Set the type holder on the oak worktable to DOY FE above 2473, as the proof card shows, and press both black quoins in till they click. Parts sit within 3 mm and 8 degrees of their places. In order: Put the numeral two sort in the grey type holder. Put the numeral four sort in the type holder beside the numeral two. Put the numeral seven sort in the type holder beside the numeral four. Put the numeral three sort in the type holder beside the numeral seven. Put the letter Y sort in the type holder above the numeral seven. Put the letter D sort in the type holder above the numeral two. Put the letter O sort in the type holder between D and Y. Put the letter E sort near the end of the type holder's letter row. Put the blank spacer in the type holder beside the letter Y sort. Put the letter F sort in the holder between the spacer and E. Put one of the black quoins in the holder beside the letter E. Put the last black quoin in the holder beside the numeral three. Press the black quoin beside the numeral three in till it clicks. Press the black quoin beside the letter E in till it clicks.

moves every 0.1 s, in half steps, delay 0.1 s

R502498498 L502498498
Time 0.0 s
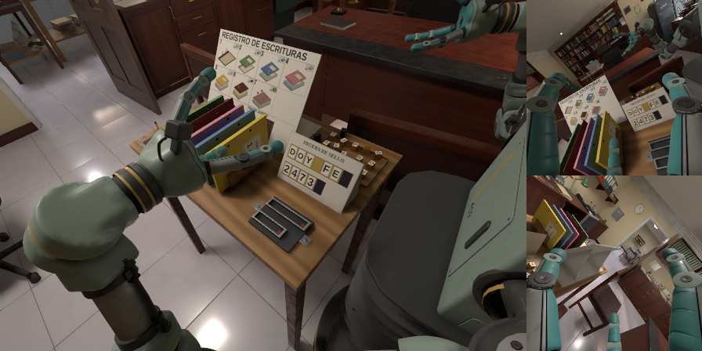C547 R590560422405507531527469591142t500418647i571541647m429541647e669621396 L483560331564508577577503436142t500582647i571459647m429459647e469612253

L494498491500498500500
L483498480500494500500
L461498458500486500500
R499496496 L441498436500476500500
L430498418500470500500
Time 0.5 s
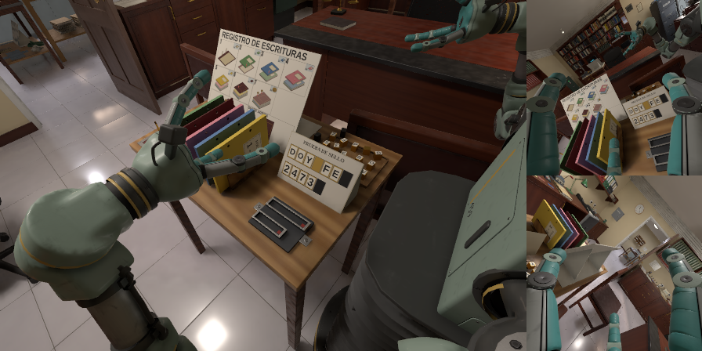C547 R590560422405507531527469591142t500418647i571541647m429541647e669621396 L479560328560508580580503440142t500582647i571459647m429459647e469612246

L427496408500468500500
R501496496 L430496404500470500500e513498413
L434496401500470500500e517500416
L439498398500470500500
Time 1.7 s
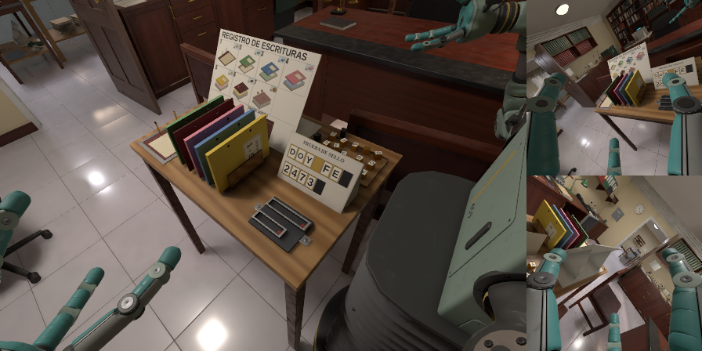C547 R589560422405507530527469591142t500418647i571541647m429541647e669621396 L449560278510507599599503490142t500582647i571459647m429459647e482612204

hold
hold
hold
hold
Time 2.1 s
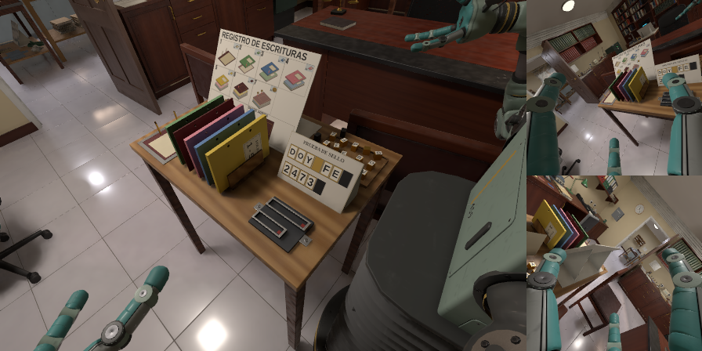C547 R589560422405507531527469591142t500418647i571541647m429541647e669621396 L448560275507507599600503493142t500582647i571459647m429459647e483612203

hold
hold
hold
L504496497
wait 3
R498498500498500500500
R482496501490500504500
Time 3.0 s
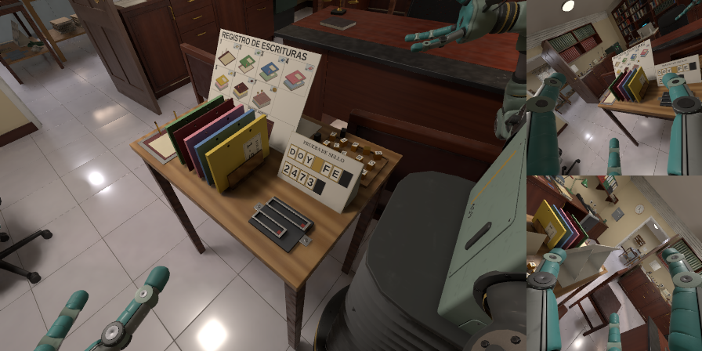C547 R589560422405507531527469591142t500418647i571541647m429541647e669621396 L448560274507507599600503493142t500582647i571459647m429459647e483612203

R456492505479502507500
R414488507460504514500
R378486511442506519500
R361492506431506523500
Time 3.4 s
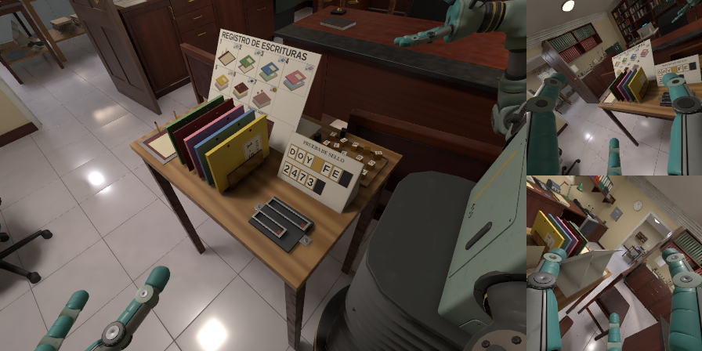C547 R577558423405507531530490595142t500418647i571541647m429541647e665616402 L448560274507507599600503493142t500582647i571459647m429459647e483612203

R365500501427506524500e449444563
R373518488421506525500e438458554
R379536477412508522500e421476551
R397544466417512511500e421468549
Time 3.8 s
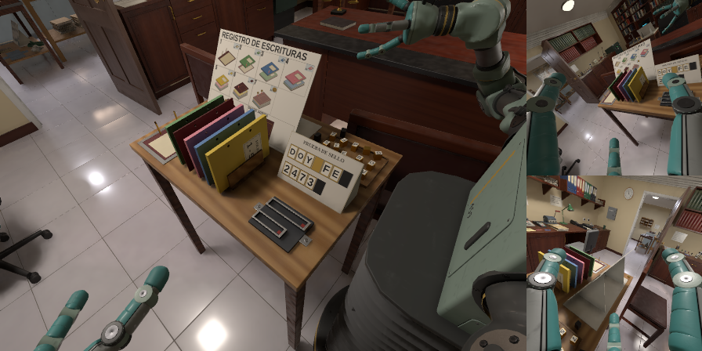C547 R553561422405509531532538587142t500418647i571541647m429541647e656607413 L448560275507507599600503493142t500582647i571459647m429459647e483612203

R428542465432514490500e429440550
R457536470447514474500e441424548
R476532475456514464500e432422543
R480532475457514460500e417432539
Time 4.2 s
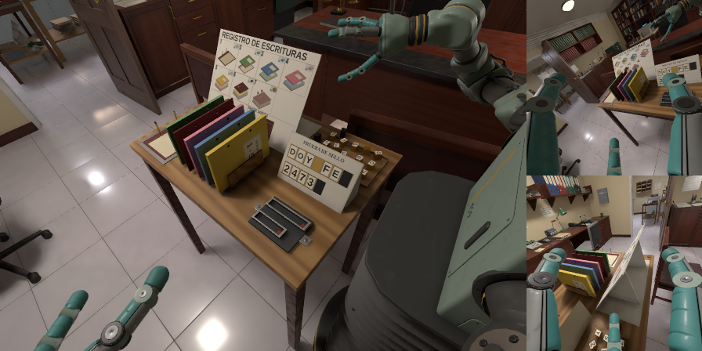C547 R543569417410530532544562565142t500418647i571541647m429541647e644596421 L448560274507507599600503493142t500582647i571459647m429459647e483612203

R479538469455520457500
R478548463454524453500
R479554459453530449500
R480564450452536441500
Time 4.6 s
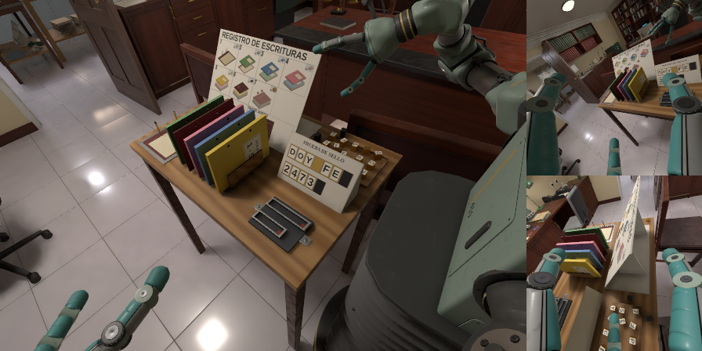C547 R539578412427561530568562539142t500418647i571541647m429541647e627585426 L448560274507507599600503493142t500582647i571459647m429459647e483612203

R480578438449548431500
R484576440455548434500e378422497 Le498502502
R491562453468542448500e412440492
R498536472483526468500e452462493
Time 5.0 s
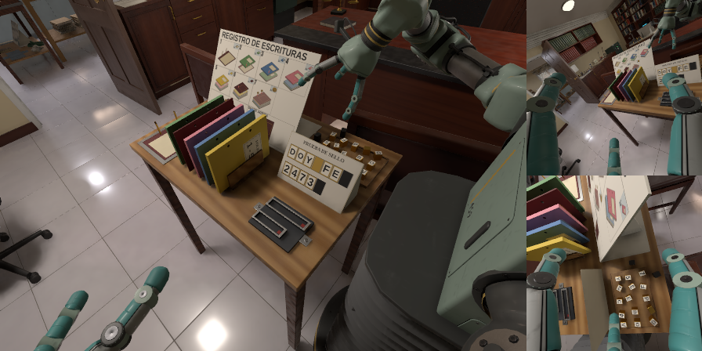C547 R536592402463590525593537504142t500418647i571541647m429541647e606572427 L448560274507507599600503493142t500582647i571459647m429459647e483612203

R502516488
R503504495497504494500
hold
hold
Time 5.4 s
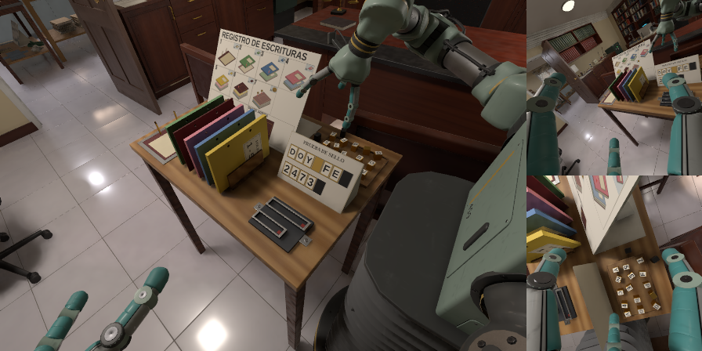C547 R537594400471593523595530497142t500418647i571541647m429541647e603569426 L448560274507507599600503493142t500582647i571459647m429459647e483612203

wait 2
R504498501
hold
R506496501
hold
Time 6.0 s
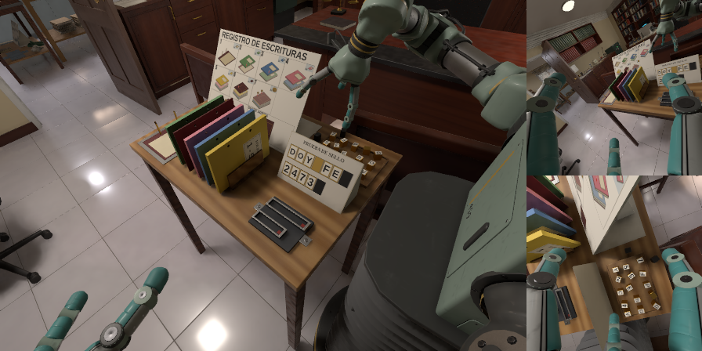C547 R537594400471593523595530497142t500418647i571541647m429541647e603569426 L448560274507507599600503493142t500582647i571459647m429459647e483612203

hold
R502498500
hold
Rt500501499i498499499m502499499
Rt500510503i489493504m512493504
Rt500528507i481489505m519489505
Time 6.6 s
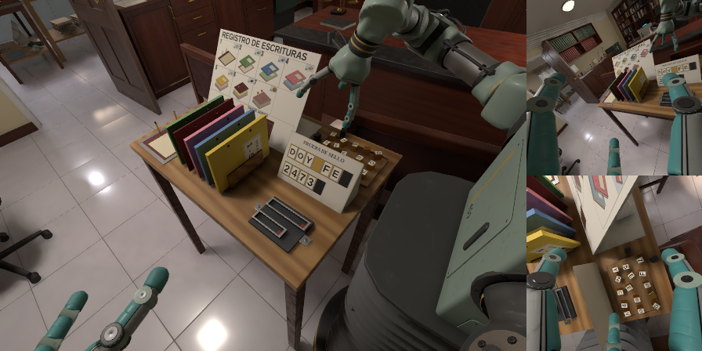C547 R537594400471593523595530497141t500421647i568539647m433539647e603569426 L448560274507507599600503493142t500582647i571459647m429459647e483612203

Rt500528507i481489505m519489505
Rt500530504i481489503m519489503
Rt500534497i481489501m519489501
Rt500535494i481489500m519489500
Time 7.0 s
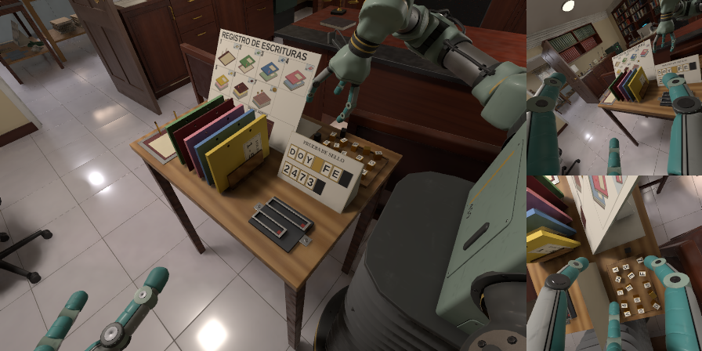C547 R537594400471593523595530497079t500459653i545525652m456525652e603569426 L448560274507507599600503493142t500582647i571459647m429459647e483612203

Rt500534489i481489498m519489498
Rt500531484i485492497m515492497
Rt500529481i489494497m511494497
Rt500526477i492496496m507496496
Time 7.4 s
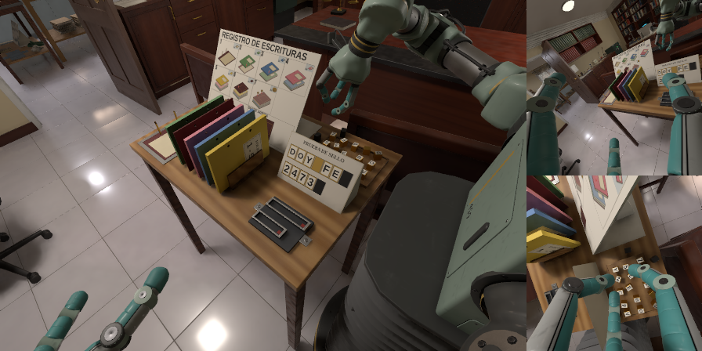C547 R537594400471593523595530497023t500501636i525514650m475515650e603569426 L448560274507507599600503493142t500582647i571459647m429459647e483612203

Rt500521479i495497497m505497497
Rt500517481
Rt500511481
R504500499498502500500t500506489
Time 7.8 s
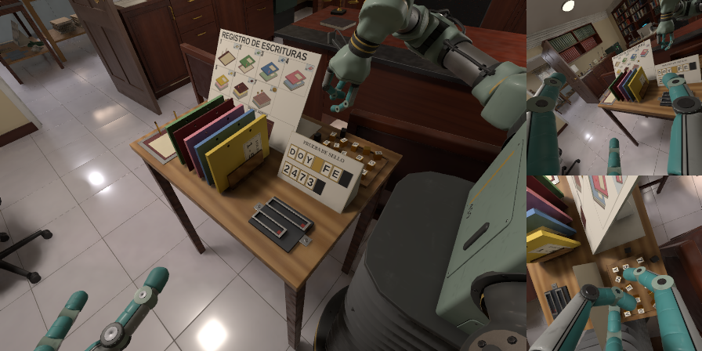C547 R537594400471593523595530497032t500526611i520512647m480512647e603569426 L448560274507507599600503493142t500582647i571459647m429459647e483612203

R504512497492516501500t500502494e500504500
R503530495482538501500t500500496e500506500
R502556490469570499500t500500496e494510499
R502578486459598496500t500500496e492518499
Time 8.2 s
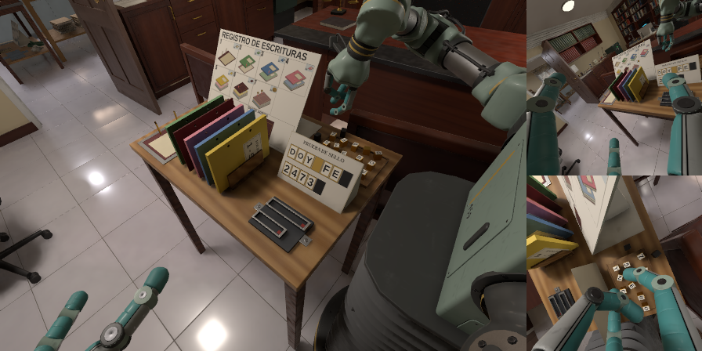C547 R537599399475595520593529476033t500528603i520512647m480512647e603570426 L448560274507507599600503493142t500582647i571459647m429459647e483612203

R501592484456616493500t500500497e482536499
R503596483460624490500e477550496
R503594483466622487500e475564494
R503584483472612486500e479556493
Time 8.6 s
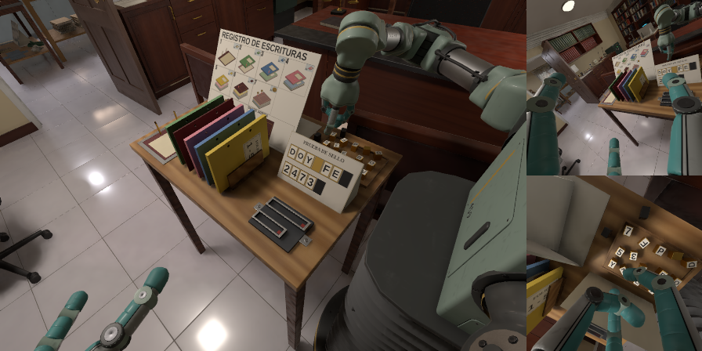C547 R537615396491599508554512416033t500528600i520512647m480512647e600577426 L448560274507507599600503493142t500582647i571459647m429459647e483612203

R504564487480586487500
R503542491488558490500t500500501
R503520495495530495500
Rt500500502
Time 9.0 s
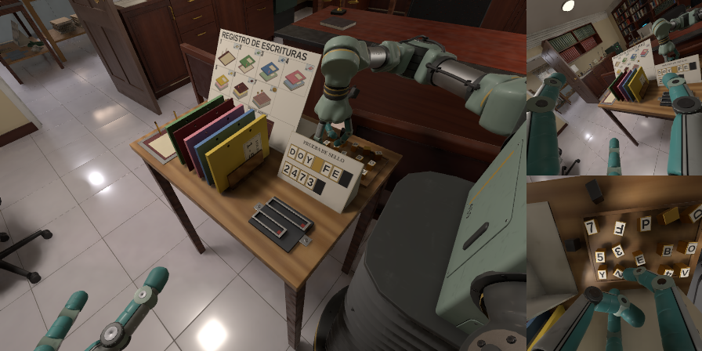C547 R537625394500600500515500401033t500528600i520512647m480512647e598584425 L448560274507507599600503493142t500582647i571459647m429459647e483612203

hold
hold
R502514500500496500500
R502530500498492500500
R502540500
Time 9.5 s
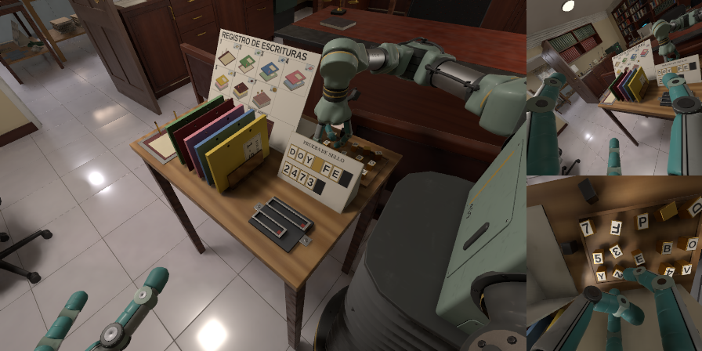C547 R537626394500600500515500401034t500528602i520512647m480512647e598585425 L448560274507507599600503493142t500582647i571459647m429459647e483612203

R502534500
R502522500
R504512499
R502504500
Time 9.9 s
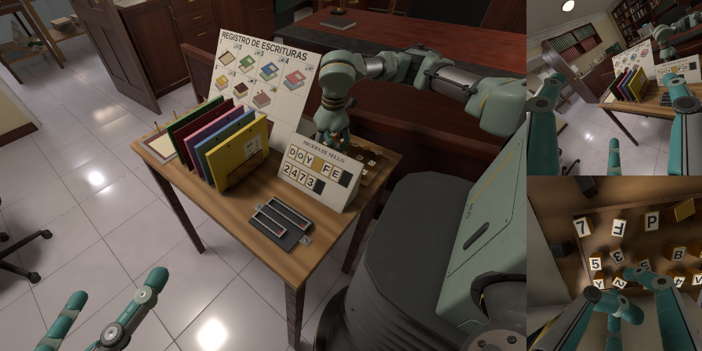C547 R537632394500600499517499402033t500528602i520512647m480512647e599589424 L448560274507507599600503493142t500582647i571459647m429459647e483612203

hold
hold
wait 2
Ri497498501m503498501
hold
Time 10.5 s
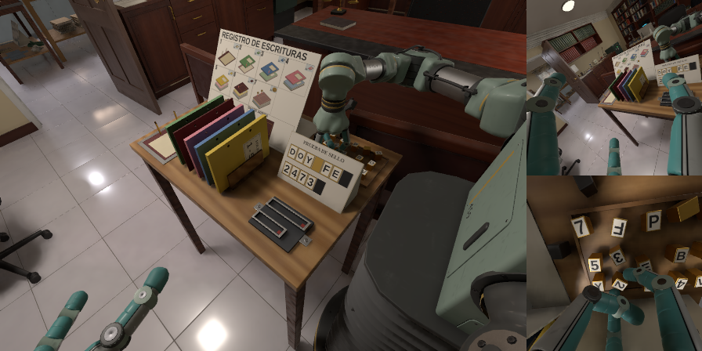C547 R537632394500600500517500402033t500528602i520512647m480512647e599589424 L448560274507507599600503493142t500582647i571459647m429459647e483612203

hold
Ri496498500m504498500
Ri495497499m505497499
Ri495497499m505497499
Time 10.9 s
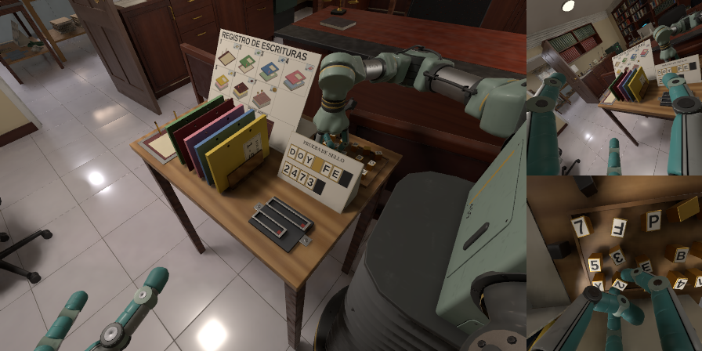C547 R537632394500600500517500402028t500528602i516509648m484509648e599589424 L448560274507507599600503493142t500582647i571459647m429459647e483612203

Ri495497499
Ri494497498m506497498
Ri493498497
Ri492498497m507497497
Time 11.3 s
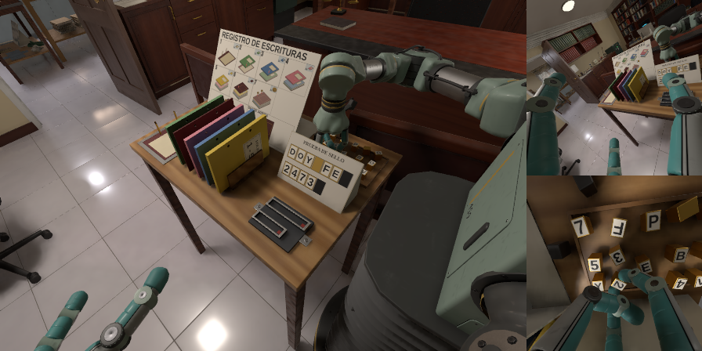C547 R537632394500600500517500402024t500528602i514507648m486507648e599589424 L448560274507507599600503493142t500582647i571459647m429459647e483612203

Ri491499497m508498497
Ri491500496m509500496
R504498499i490501497m510501497
R504496499
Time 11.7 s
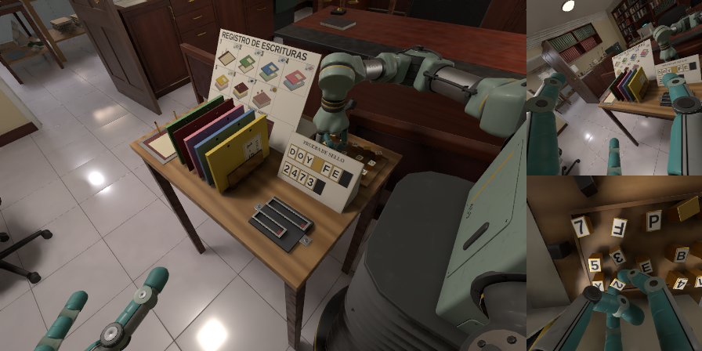C547 R537632394500600500517500402023t500528602i514507647m486506647e599589424 L448560274507507599600503493142t500582647i571459647m429459647e483612203

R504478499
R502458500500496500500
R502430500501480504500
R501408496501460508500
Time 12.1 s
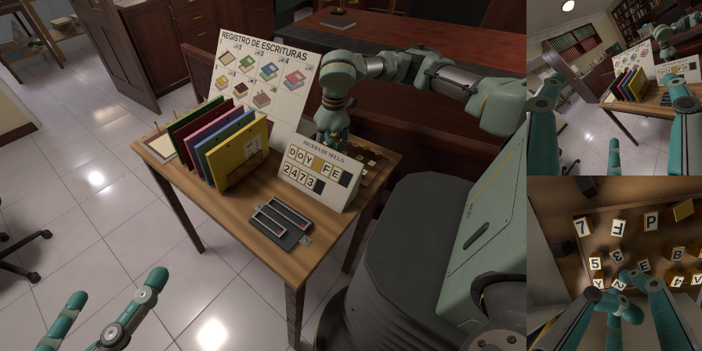C547 R537628394500600500518500402024t500528602i514509648m486508648e598585425 L448560274507507599600503493142t500582647i571459647m429459647e483612203

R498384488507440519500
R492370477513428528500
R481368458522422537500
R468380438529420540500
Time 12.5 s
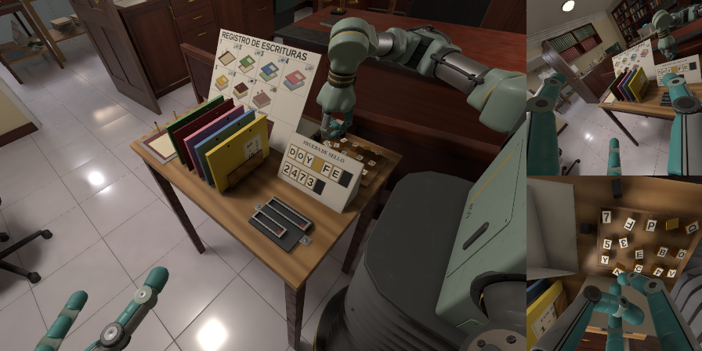C547 R536609391487599503551509414017t500528602i507508646m493508646e599572425 L448560274507507599600503493142t500582647i571459647m429459647e483612203

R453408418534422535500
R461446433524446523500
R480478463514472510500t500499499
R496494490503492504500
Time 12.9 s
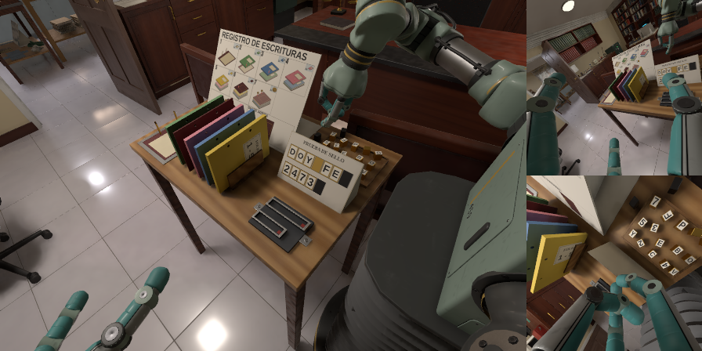C547 R528594380467594510577533445016t500528602i506508646m493508646e591563423 L448560274507507599600503493142t500582647i571459647m429459647e483612203

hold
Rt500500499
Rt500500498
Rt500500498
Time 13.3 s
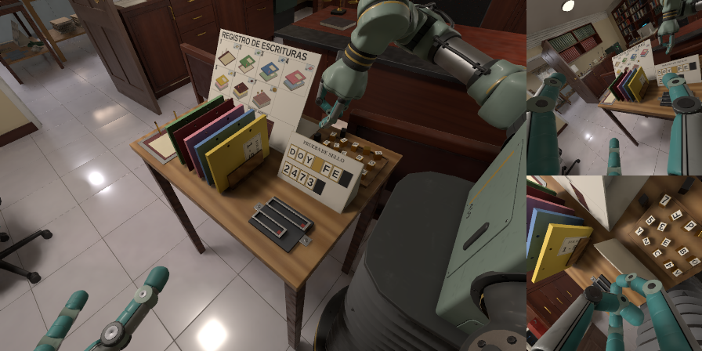C547 R528594379466593510577534446016t500527600i506508646m493508646e592563423 L448560274507507599600503493142t500582647i571459647m429459647e483612203

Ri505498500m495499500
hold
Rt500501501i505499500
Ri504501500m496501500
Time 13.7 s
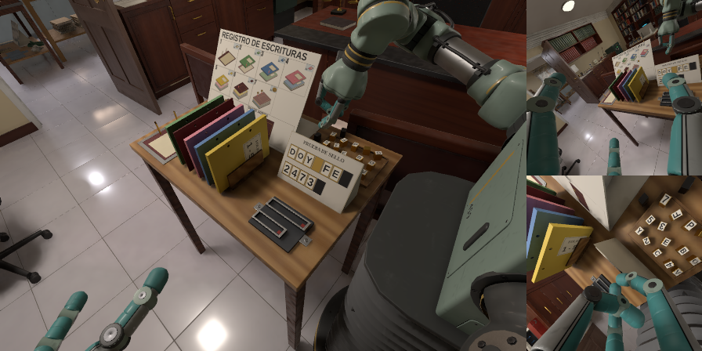C547 R528594379466594510577534446018t500527599i510506645m490506645e592564423 L448560274507507599600503493142t500582647i571459647m429459647e483612203

Rt500499499i503502500m497502500
Rt500499500i503502500m497502500
Rt500499499i504502500m496502500
Rt500500498i504502500m496502500
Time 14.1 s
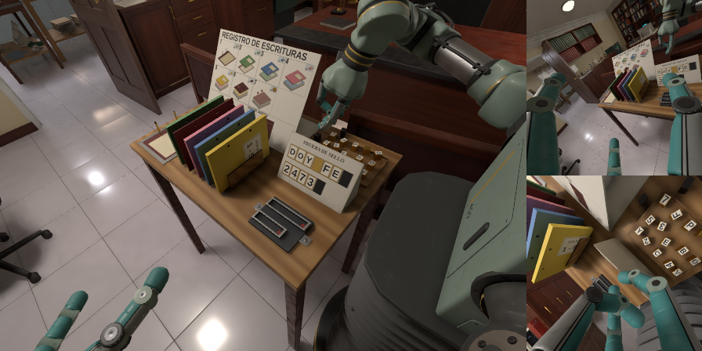C547 R528594379466594510577534446023t500527599i514508645m486508645e592564423 L448560274507507599600503493142t500582647i571459647m429459647e483612203

Rt500500499i505503501m495503501
Ri505503501m495503501
Ri505503501m496503501
Rt500500502
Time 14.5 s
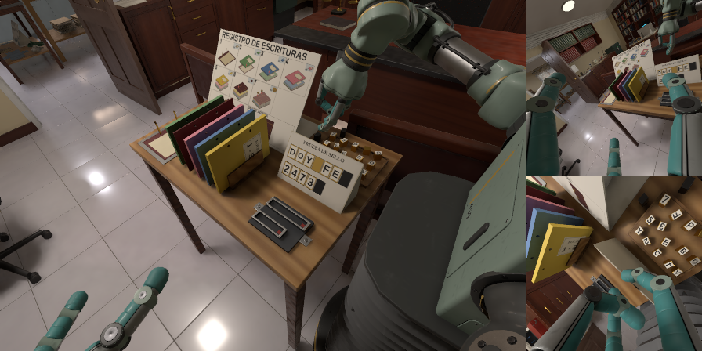C547 R528594379466594510577534446031t500527598i519511646m481511646e592564423 L448560274507507599600503493142t500582647i571459647m429459647e483612203

hold
Rt500501502
R505496503498502498500t500501502m499500500
R510494513493506495500t500501502
R517502528486516488500t500501502
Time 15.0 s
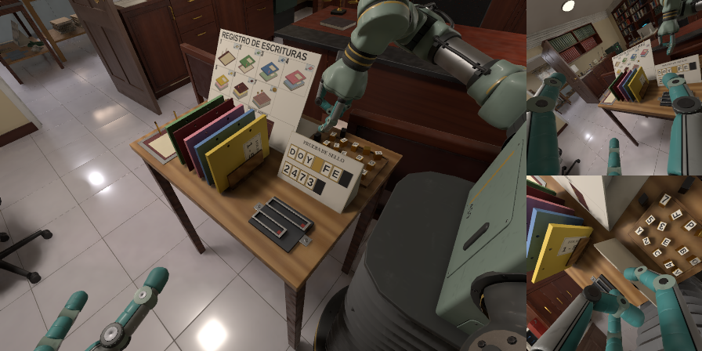C547 R528594379467594509577533446035t500528601i522512647m479512646e592564423 L448560274507507599600503493142t500582647i571459647m429459647e483612203

R525536543476528477500
R528574550471540468500
R528602550468546463500
R523610545469548460500t500500499
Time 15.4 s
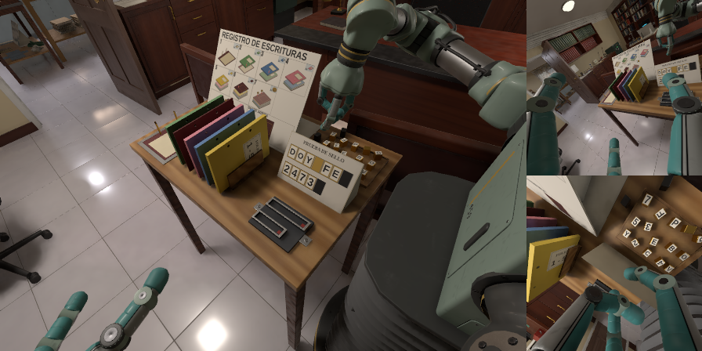C547 R532602386481598500569514429036t500529603i522512647m479512646e597571425 L448560274507507599600503493142t500582647i571459647m429459647e483612203

R520610535471546460500t500499500
R515600528476542461500
R511576517483532470500
R506550511491522481500
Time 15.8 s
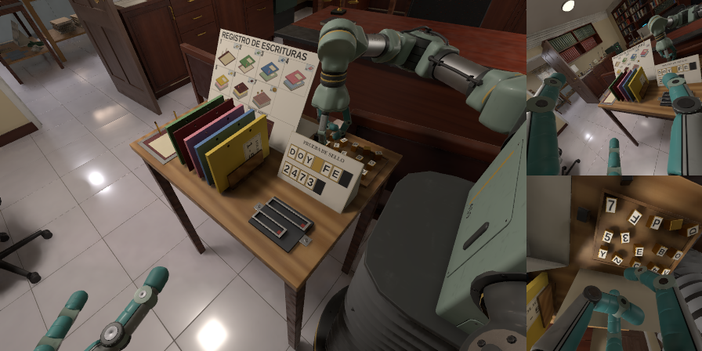C547 R535621392503599485548486413036t500528602i522512647m479512646e597581425 L448560274507507599600503493142t500582647i571459647m429459647e483612203

R505524503496510490500t500501500
hold
Rt500500499
hold
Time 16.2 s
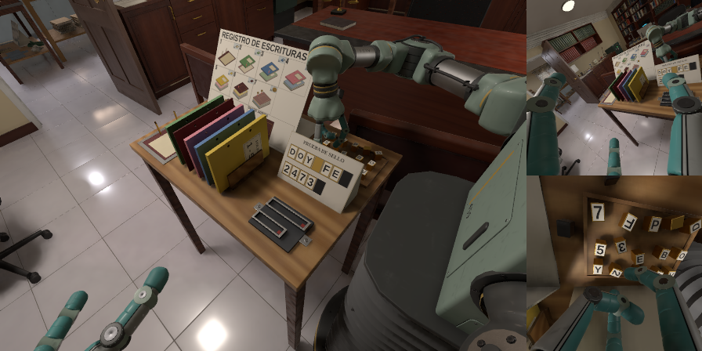C547 R536625393508598482541480411036t500529602i522512647m479512646e597583425 L448560274507507599600503493142t500582647i571459647m429459647e483612203

Rt500499500
R502502502t500500501
R501518504
R501532504500498500500
R501536504t500500499
